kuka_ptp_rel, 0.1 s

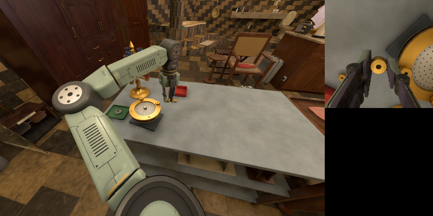R joints -45 106 75 100 71 101 -78, 700 -62 149, -1 0 -100, -33 94 1, 23. Torso joints 591. Base. Head -3 44. Camera 238 -5 525, 72 -4 -69, -5 -100 0

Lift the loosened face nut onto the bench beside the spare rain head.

PTP_REL {A1 2.61, A2 -1.53, A3 1.22, A4 -1.78, A5 2.07, A6 -0.27, A7 9.92}
GRIP(0.0)
